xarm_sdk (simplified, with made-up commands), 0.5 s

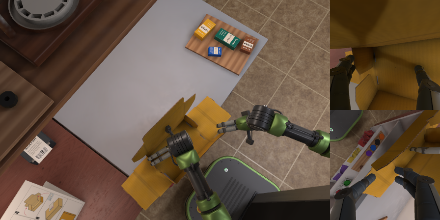R 306 -154 825, 50 33 -80, 49 65 58, 41, tips 0 -30 145, 12 29 147, -12 29 147. L 447 72 802, 29 36 -89, -30 -84 -44, 126, tips 0 76 145, 12 -74 147, -12 -74 146. Base. Camera 330 244 1994, 18 -26 -95, -81 -59 0
right.set_servo_cartesian([306.0, -154.3, 825.1, 144.3, 9.5, 136.0])
right.set_gripper_position(279)
right.move_thumb(0.0, -29.5, 145.1)
right.move_index(11.5, 29.0, 146.7)
right.move_middle(-11.5, 28.9, 146.7)
left.set_servo_cartesian([447.0, 72.2, 801.6, -153.3, -7.8, -23.3])
left.set_gripper_position(850)
left.move_thumb(0.0, 76.1, 145.1)
left.move_index(11.5, -74.4, 146.8)
left.move_middle(-11.5, -73.9, 146.2)
base.move(0.0, 0.0, 0.0)

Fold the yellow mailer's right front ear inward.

right.set_servo_cartesian([318.3, -132.0, 817.0, 126.1, 13.1, 119.6])
right.set_gripper_position(295)
right.move_thumb(0.0, -30.9, 145.4)
right.move_index(11.5, 30.0, 147.0)
right.move_middle(-11.5, 29.9, 146.9)
left.set_servo_cartesian([444.7, 72.4, 791.5, -151.3, -7.1, -23.1])
left.move_thumb(0.0, 87.0, 140.2)
left.move_index(11.5, -73.7, 147.3)
left.move_middle(-11.5, -70.6, 148.0)
base.move(-0.1, 0.1, 0.0)
